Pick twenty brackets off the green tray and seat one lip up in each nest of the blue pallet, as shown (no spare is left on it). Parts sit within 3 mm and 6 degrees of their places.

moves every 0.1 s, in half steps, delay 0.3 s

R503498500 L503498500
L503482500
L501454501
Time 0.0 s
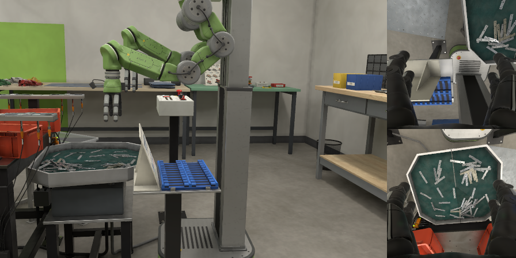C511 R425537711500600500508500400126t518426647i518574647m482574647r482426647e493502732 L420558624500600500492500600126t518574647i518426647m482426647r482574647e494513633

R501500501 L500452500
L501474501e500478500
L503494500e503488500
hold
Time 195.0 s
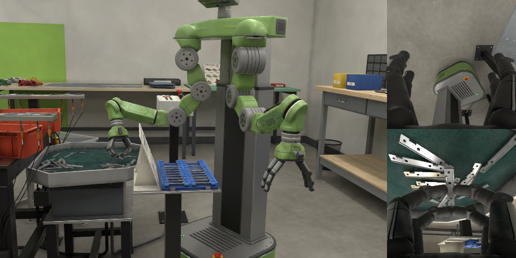C511 R415616682517591462591500541006t518488631i518510631m482507629r482494629e481569709 L578599541500600500401500490126t518574647i518426647m482426647r482574647e560557613

R476492399500568500500i500493497m500496498r500504498
R482494402500568500500t500506496i500492496m500495497r500505497
R491494404500570500500m500494497
R501492405499570501500t500507496i500491495r500506497
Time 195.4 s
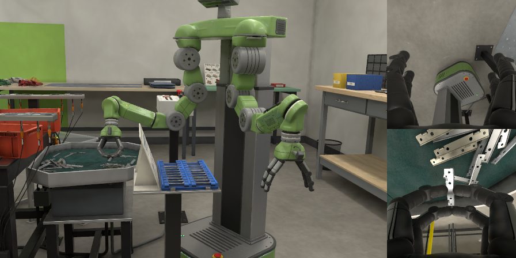C511 R407613660501592460600498498006t519488631i518510631m482507629r482494630e478574706 L578599541500600500401500490126t518574647i518426647m482426647r482574647e560557613

R518486407500568503500m500494497r500506497
R538476415500568500500
R566464441500568500500
R590454474500568500500
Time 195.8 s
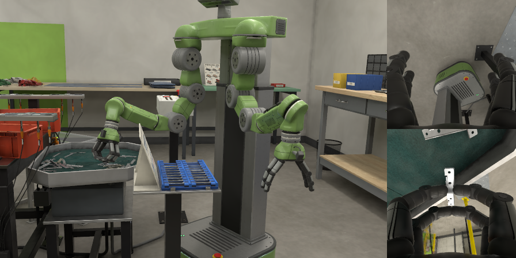C511 R406611638480592467584499445006t519488631i518510631m482506629r482494629e479576700 L578599541500600500401500490126t518574647i518426647m482426647r482574647e560557613

R604452506501568499500
R610456526501566499500
R620472532501562499500
R629488532501552496500
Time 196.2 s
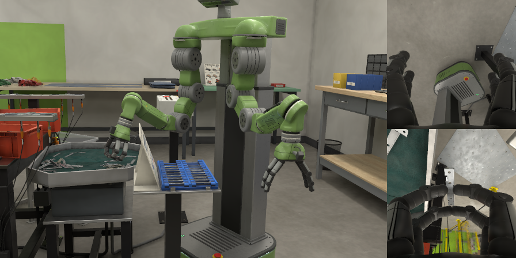C511 R422602631467593482548499412006t519488631i518510631m482506629r482494629e484575700 L578600541500600500401500490126t518574647i518426647m482426647r482574647e560557614

R633498528501532496500
R634500521
R629496494
R617494462
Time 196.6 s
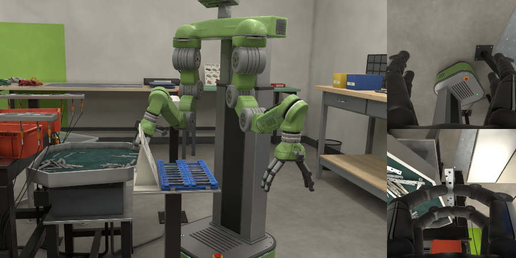C511 R448598637463593494513499401006t519488631i518510631m482506629r482494629e491574707 L578600541500600500401500490126t518574647i518426647m482426647r482574647e560557613

R591498426
R560504406
R528516417
R509528443
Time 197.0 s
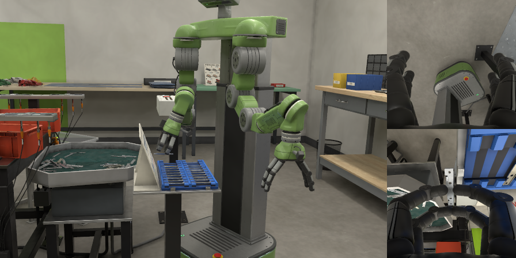C511 R470597632463593495512500401006t519488631i518510631m482506629r482494629e492572707 L578599542500600500401500490126t518574647i518426647m482426647r482574647e560557613

R499528472
R497522489
R499512499
R499506501t500505496i500494497m500497498r500504498
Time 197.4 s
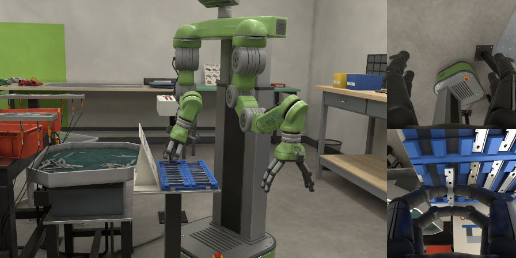C511 R476602617463593496512501401006t519488631i518510631m482506629r482494629e493572691 L578600541500600500401500490126t518574647i518426647m482426647r482574647e560557614

R499502501t500506496i500493497m500496498
Rt500507495i500492496m500495497r500505497
Rt500505497i500494497m500496498r500504498
R499500501t500502499i500498499m500498499r500502499
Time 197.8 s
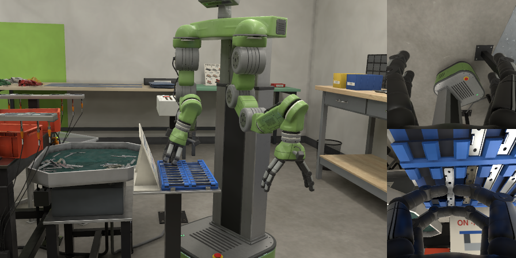C511 R476604616464593495513500401006t519488631i518510631m482506629r482494629e493573691 L578599541500600500401500490126t518574647i518426647m482426647r482574647e560557614

Rt500499500i500501500m500501500r500499500
R499498501t500498500
R499496501t500497500i500503500m500502500r500498500
Rt500496500i500505500m500506500r500494500
R500492506t500492500i500509500m500511501r500488501
R502478518t500495500m500511501
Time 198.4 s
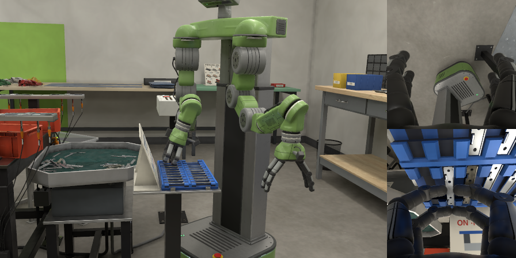C511 R475604616464593495513500401009t519486631i518511631m482508630r482493630e493573690 L578600541500600500401500490126t518574647i518426647m482426647r482574647e560557614

R500464535r500492501
R487470570t500500499r500496500
R465484599
R431500597
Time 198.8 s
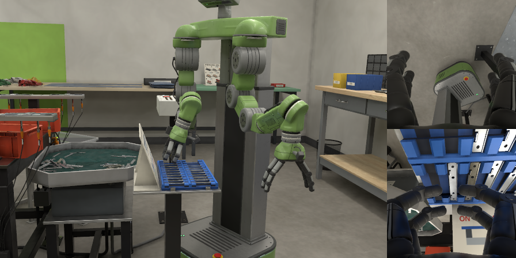C511 R476599619464593495513500401023t519480631i518519631m482519630r482482631e493572693 L578600541500600500401500490126t518574647i518426647m482426647r482574647e560557613

R401510574501502501500
R380514541501506501500
R368512516501510501500
R362512505501512501500
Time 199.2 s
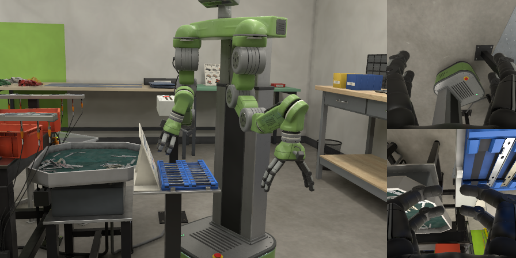C511 R466598636464593494513499401024t519480630i518520631m482520631r482480630e492572707 L578599542500600500401500490126t518574647i518426647m482426647r482574647e560557613

R363514504501512501500
R369526506501514501500
R372540512499514501500
R378550529499514501500
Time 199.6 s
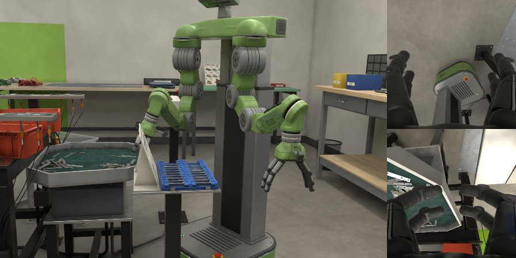C511 R439601640465593498506500400024t519480630i518520631m482520631r482480630e490576705 L578600541500600500401500490126t518574647i518426647m482426647r482574647e560557613

R384548545499514501500
R388532562499516501500
R387514572499516501500
R387504578500516503500
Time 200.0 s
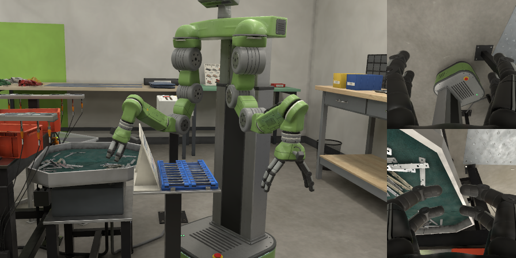C511 R413609644465594502496500400024t519480630i518520631m482520631r482480630e482577698 L578600541500600500401500490126t518574647i518426647m482426647r482574647e560557613

R387500578501516501500
R385500576500516500500
R385500576499516501500
R387504578499516501500
